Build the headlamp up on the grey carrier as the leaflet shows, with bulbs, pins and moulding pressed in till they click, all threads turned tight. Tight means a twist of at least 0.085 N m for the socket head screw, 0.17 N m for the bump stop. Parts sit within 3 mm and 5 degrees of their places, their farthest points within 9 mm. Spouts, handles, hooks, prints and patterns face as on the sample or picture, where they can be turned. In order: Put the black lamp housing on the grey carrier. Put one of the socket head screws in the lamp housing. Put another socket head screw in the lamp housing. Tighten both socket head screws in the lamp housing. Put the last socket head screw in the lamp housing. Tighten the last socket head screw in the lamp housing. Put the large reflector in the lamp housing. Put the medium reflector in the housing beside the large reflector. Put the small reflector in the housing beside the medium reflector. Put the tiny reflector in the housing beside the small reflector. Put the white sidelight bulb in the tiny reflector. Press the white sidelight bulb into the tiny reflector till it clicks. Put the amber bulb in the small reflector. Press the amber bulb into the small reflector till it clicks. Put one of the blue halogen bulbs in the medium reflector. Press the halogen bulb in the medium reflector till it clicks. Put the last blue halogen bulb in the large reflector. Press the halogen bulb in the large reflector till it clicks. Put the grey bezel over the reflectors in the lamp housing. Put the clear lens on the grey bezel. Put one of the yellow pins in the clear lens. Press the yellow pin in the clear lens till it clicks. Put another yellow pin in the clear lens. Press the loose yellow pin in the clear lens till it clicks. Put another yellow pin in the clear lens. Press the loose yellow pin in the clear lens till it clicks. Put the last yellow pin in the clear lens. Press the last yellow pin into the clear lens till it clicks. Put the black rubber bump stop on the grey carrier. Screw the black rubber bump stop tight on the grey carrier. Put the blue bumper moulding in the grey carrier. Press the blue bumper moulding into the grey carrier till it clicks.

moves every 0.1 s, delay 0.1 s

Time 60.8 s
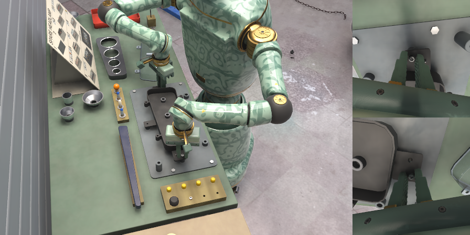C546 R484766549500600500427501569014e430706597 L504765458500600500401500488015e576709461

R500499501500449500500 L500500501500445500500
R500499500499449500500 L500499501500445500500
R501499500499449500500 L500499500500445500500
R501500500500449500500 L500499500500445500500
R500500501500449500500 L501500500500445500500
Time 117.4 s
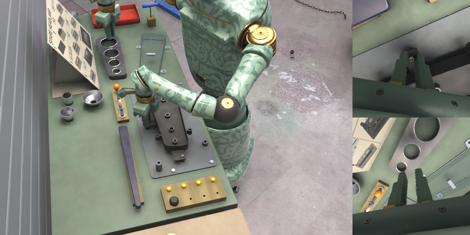C546 R430733590500600500545500589015e426696660 L471765496500600500537500593015e538722472

L500500501500493500500
L500500500500482500500
L501500500500481500500
L501500500500489500500
hold
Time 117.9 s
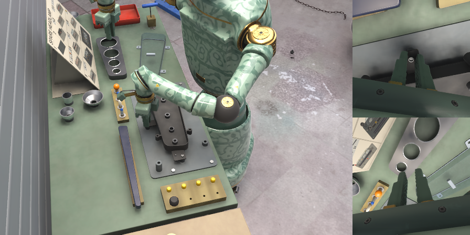C546 R430733590500600500545500589015e426696660 L471765497500600500517500599015e538721472

hold
L501500500500500500486
hold
hold
hold
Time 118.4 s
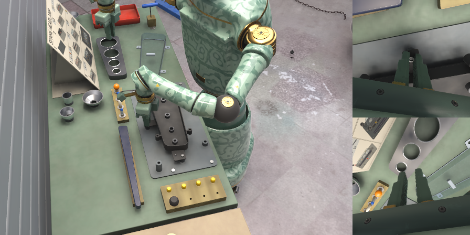C546 R430733590500600500545500589015e426696660 L471765497500600500517500599008e538721472

L501500500500501500500
L501500500500506500500
L501500500500511500500
L501500500500514500500
L501500500500515500500
L501500500500516500500
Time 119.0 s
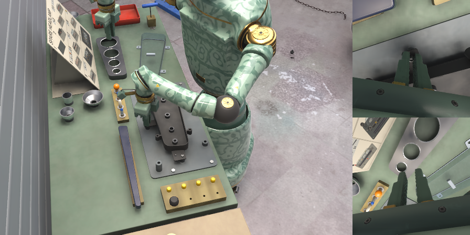C546 R430733590500600500545500589015e426696660 L471765497500600500533500594008e538722472

L501500500500516500500
L501500500500515500500
L501500500500515500500
L501500500500516500500
L501500500500515500500
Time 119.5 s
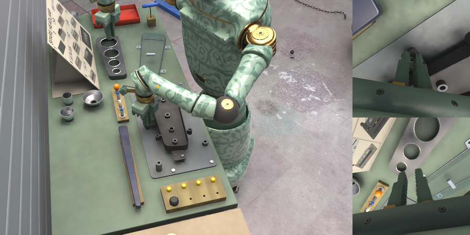C546 R430733590500600500545500589015e426696660 L471765497500600500557500582009e538724473

L501500500500510500500
hold
hold
R501500500500500500540 L501500500500500500510
R501500500500500500540 L501500500500500500506
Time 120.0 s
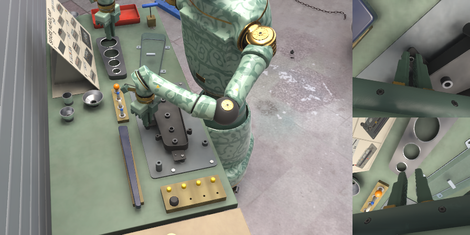C546 R430733590500600500545500589030e426696660 L471765496500600500563500577019e538724473

R500499500500500500540
R500499500500500500540
R500499500500500500534
hold
R501498499 L500499500
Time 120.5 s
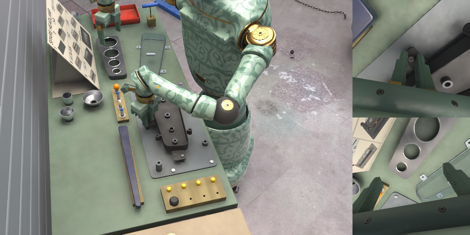C546 R430733590500600500545500589104e426696660 L471765496500600500563500577015e538724473

R502490492500498500500 L500492500
R504483481500496500500 L500484500
R507484464500494500500 L501474500500497500500
R508491449500492500500 L501466500500493500500
R504497442500491500500 L501457499500489500500
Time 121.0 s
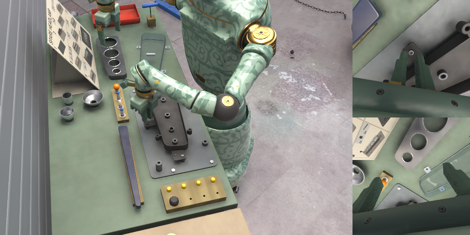C546 R432728580500600500539500592104e424693651 L471757497500600500561500579015e538720472

R497499441499491500500 L502453497501487500500
R487500443499492500500 L508452491501486500500
R479500446499492501500 L516458484500485499500
R473501447499491501500 L525471474500485499500
R471504449499491501500 L531484467500486500500
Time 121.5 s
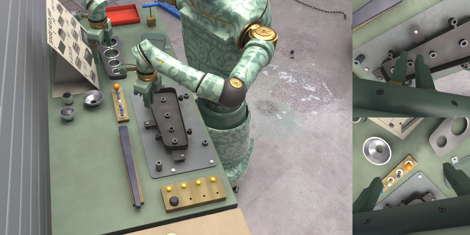C546 R425728547501600501523499597104e424688618 L478734490500600500538500593015e543698468

R472516454499491501500 L535493463500486500500
R476531463499492501500 L535498463500486500500
R484545478499492501500 L534500465500487499500
R492551490499492501500 L531499467500488499500
R497545498499493501500 L526499474500490500500
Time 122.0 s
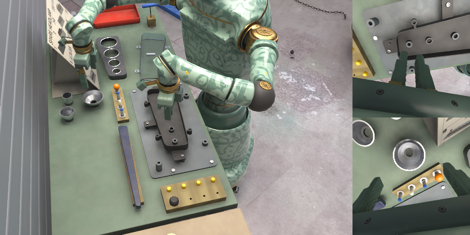C546 R416745531500600501508499600104e428696602 L495732472500600501514499599015e564698462

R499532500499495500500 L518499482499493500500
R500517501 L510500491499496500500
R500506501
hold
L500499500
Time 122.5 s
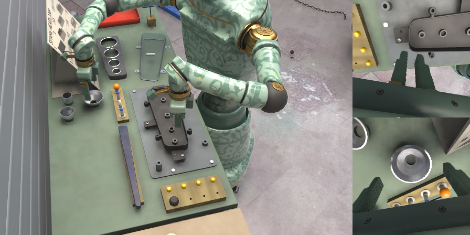C546 R416754531501600500503500600104e427702602 L500733467499600500507500600015e570698461

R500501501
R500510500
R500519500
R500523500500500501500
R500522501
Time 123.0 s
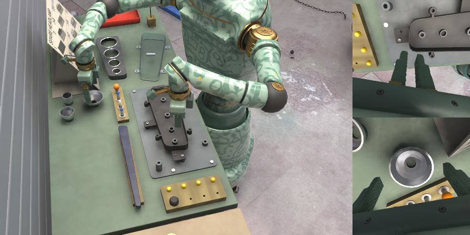C546 R416759531501600500504500600104e427704602 L500732467499600500507500600015e570698461

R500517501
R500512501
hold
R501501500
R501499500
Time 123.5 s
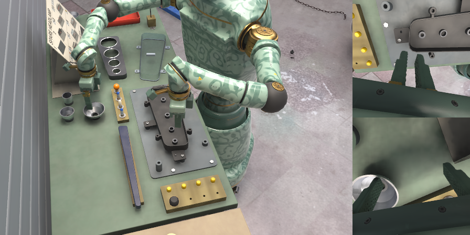C546 R415766531500600500504500600104e427709602 L500732467499600500507500600015e570698461

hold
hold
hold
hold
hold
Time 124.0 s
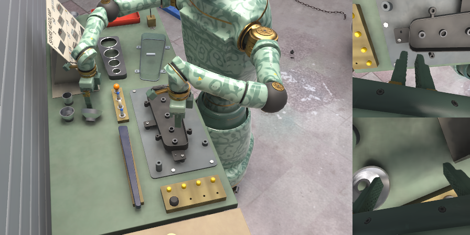C546 R416766531500600500504500600104e427709602 L500732467499600500507500600015e570698461

R500498501500500500490
R500490501
R501482500500499500500e500494500
R501477500499496500500
R501477499497491500500
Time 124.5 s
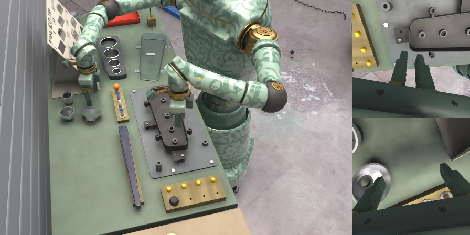C546 R416761531500600500502500600094e427707602 L500732467499600500507500600015e570698461

R500478495493479502500
R501482490490467503500
R501487485488461505500
R501492481488460507500
R502497479488459509500
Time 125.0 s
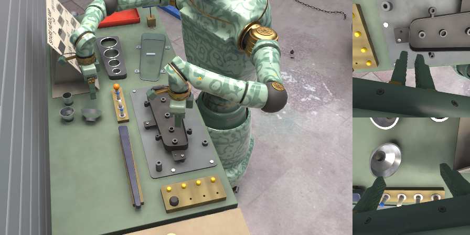C546 R416752526499599484454514588094e426703606 L500732467499600500507500600015e570698461

R502499478488460511500
R502500478488461513500
R502501479488461514500
R501505481488462516500
R501507484489466516500
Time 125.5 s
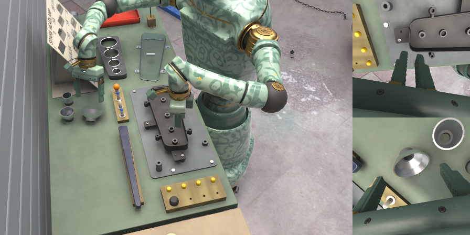C546 R417753513497591459404508525094e425708608 L500732467499600500507500600015e570698461

R501505491493480511500
R501501497497493504500
hold
hold
R500510501
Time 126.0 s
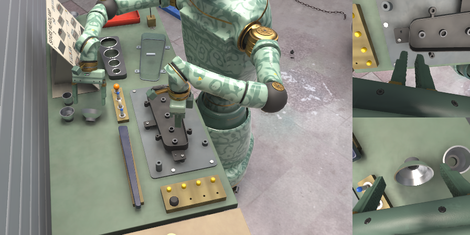C546 R417754511497588453400500507094e425710609 L500732467499600500507500600015e570698461

R500520501501500500500
R500525501
R501523501
R501518501
R500512501
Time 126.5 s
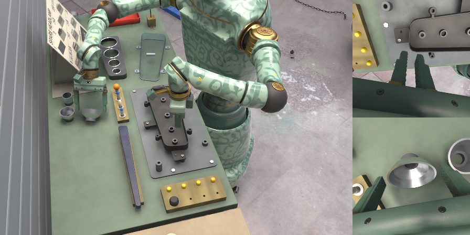C546 R417765511497589454400500507094e426716609 L500732467499600500507500600015e570698461

R500506500
hold
hold
hold
R500499500500501500486
hold
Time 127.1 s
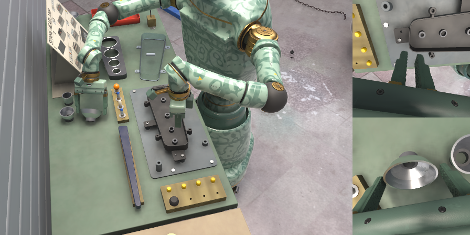C546 R417767511497589454400500507092e426716609 L500732467499600500507500600015e570698461

R501499500500500500500
R501499501
R501494501 L501499500500499500500
R500486501 L501499497500496500500
R500475501502500500500 L502499494500493500500
R500464502507500499500 L502500492500491500500
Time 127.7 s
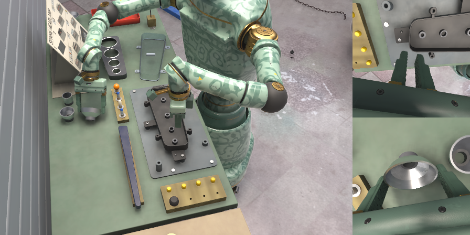C546 R417763511497589454400500507082e426713608 L500732466500600500504500600015e570697461

R507456503512500499500 L502500491500491500500
R517450506516500499500 L503499491500490500500
R532457509518500498500 L503499490500489500500
R547472512519500498500 L503499490500489500500
R557487514520500498500 L502500490500489500500
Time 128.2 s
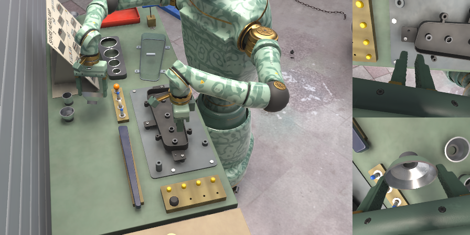C546 R426742514499597477400501507082e430694598 L501732461500600501486499599015e571697461

R561496514520500498500 L502500490500488500500
R563499515520500498500 L503499490500488500500
R564500515520500498500 L503499490500489500500
R563500515520500498500 L502499491500490500500
R563500515520500498500e527496469 L502499491500489500500
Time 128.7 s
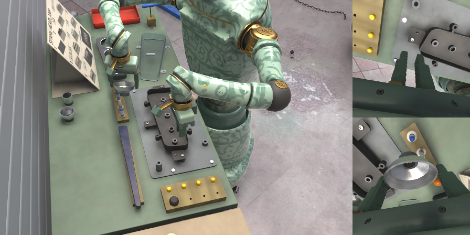C546 R457740522501599512400500508082e441685585 L503732455500600501466499594015e572696461

R561503514519500498500 L502499491499490500500
R559511514519500498500 L502500492499491500500
R547518512517500498500 L502499494500493500500
R528523508513500498500 L502499495500494500500
R512519504508500498500 L501499497
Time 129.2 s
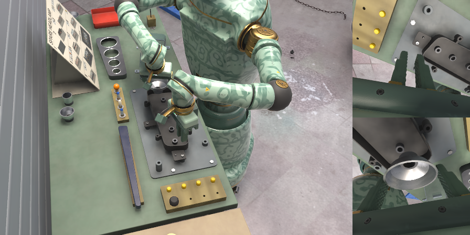C546 R485745529503590543400500507082e454689571 L504732451500600501451499587015e573696461

hold
R501502501
hold
hold
R500508500
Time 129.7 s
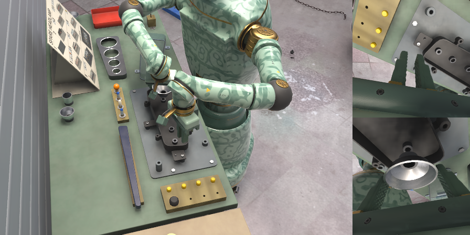C546 R486749530504588548400501507082e455691570 L504732450500600501449499586015e573696461

R500515500 L500500500500499500500
R500517500
R500514500499499501500 L500499501500500500500
R500512501
R500509501
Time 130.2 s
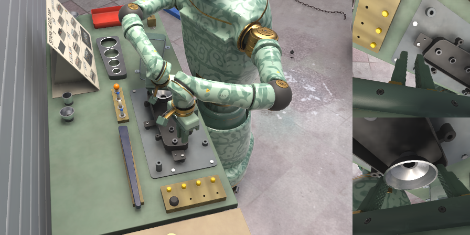C546 R486756530503588547400500507082e455696569 L504732450500600501449499586015e573696461

R500505500
hold
hold
R500501501500500500512
hold
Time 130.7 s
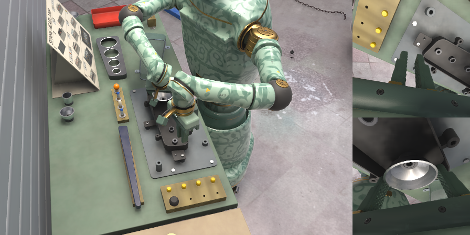C546 R486758530503588547400500506082e455696569 L504732451500600501449499586015e573696461

hold
R500499500
R500498500
R500490500
R501480500
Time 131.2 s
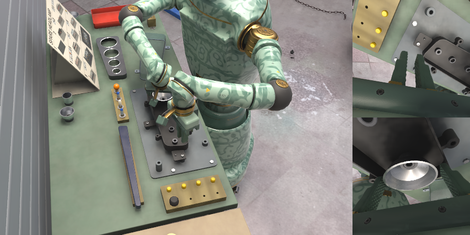C546 R486758530503588547400500507094e455697569 L504732450500600501449499586015e573696461

R501467500499500500500
R500455500498500500500
R500445500497500500500
R499438502497500500500e504462510
R494440509497500500500
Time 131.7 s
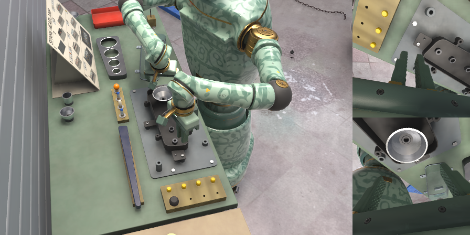C546 R486733530503590543400500506094e456680573 L504732450500600501449499586015e573695461

R486446519497500500500
R475463534497500500500
R466480545497500500500
R461493551497500500500
R460498552497500501500
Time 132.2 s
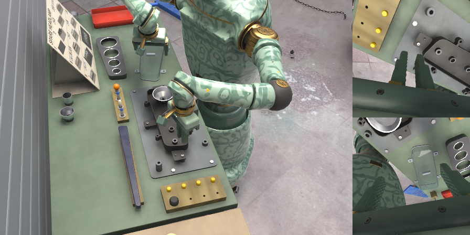C546 R474717544503592538400501506094e447669587 L504732450500600501449499586015e573695461

R461500553497500501500
R461501553497500500500e474504561
R460501553497500500500e480504564
R461501552498500501500e487504562
R461500553498500501500e494502564
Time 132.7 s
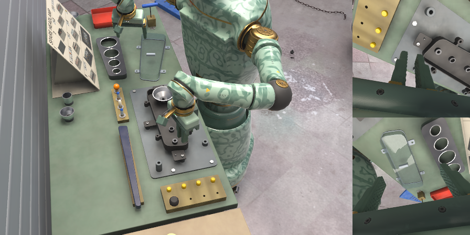C546 R451716573502595531400500506094e429669626 L503732451500600501449499586015e573696461

R461500553497500500500 L501500500
R461500553497500500500
R461501553497500501500
R460501553498500501500
R461501553498500501500
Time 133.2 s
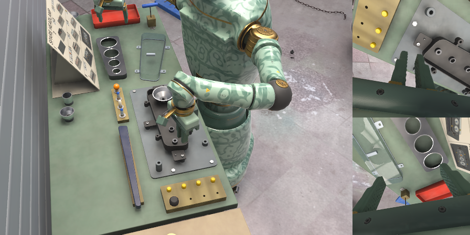C546 R430716600502597525400501507094e432673658 L504732450500600501449499586015e573696461

R461501553497500501500
R461501552497500501500
R460501553498500501500e514520534
R460501553498500501500e512523529
R461501553498500501500e511521524
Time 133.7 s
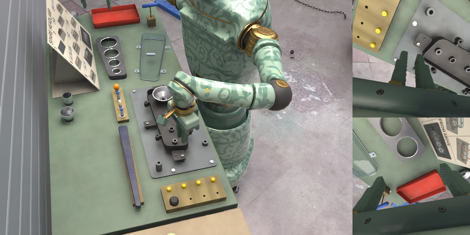C546 R409717626502598518400500507094e439682679 L504733450500600501449499586015e573696461

R461500553498500501500e510517519
R461501554498500501500e507516514
R461501553498500501500e505512509
R460501554498500501500e501509504
R460501553498500501500e498504499
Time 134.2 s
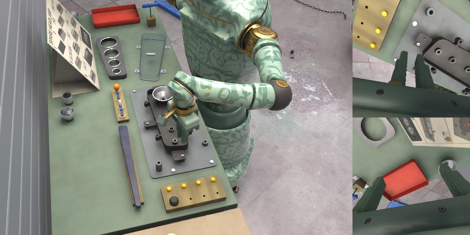C546 R389717652501599512400500507094e442690685 L504732450500600501449499586015e573696461

R461501554498500501500e494498494
R461502554498500501500e491494488
R462509552498500501500
R466520546498500501500
R475538534498500502500
